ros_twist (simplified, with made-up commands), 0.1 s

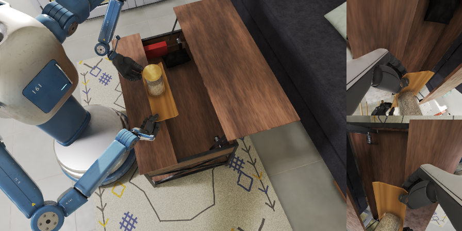R 474 221 637, -17 97 -19, 21 -15 -97, 0, tips 23 60 175, 30 84 178, 6 74 176, -17 74 172, -39 77 155. L 235 463 641, 100 6 3, -3 -3 100, 0, tips 22 -63 174, 29 -85 178, 5 -83 177, -18 -79 172, -39 -82 155. Camera 916 -209 1830, -27 36 -89, 87 49 -7

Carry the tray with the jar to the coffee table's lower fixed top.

right_twist: {linear: {x: -0.177, y: -0.089, z: -0.083}, angular: {x: 0.00, y: 0.00, z: 0.00}}
right_gripper: {position: 0.000}
right_thumb: {thumb_x: 0.000, thumb_y: 0.000, thumb_z: 0.000}
right_index: {index_x: 0.000, index_y: 0.000, index_z: 0.000}
right_middle: {middle_x: 0.000, middle_y: 0.000, middle_z: 0.000}
right_ring: {ring_x: 0.000, ring_y: 0.000, ring_z: 0.000}
right_little: {little_x: 0.000, little_y: 0.000, little_z: 0.000}
left_twist: {linear: {x: -0.172, y: -0.095, z: -0.085}, angular: {x: 0.00, y: 0.00, z: 0.00}}
left_gripper: {position: 0.000}
left_thumb: {thumb_x: 0.000, thumb_y: 0.000, thumb_z: 0.000}
left_index: {index_x: 0.000, index_y: 0.000, index_z: 0.000}
left_middle: {middle_x: 0.000, middle_y: 0.000, middle_z: 0.000}
left_ring: {ring_x: 0.000, ring_y: 0.000, ring_z: 0.000}
left_little: {little_x: 0.000, little_y: 0.000, little_z: 0.000}
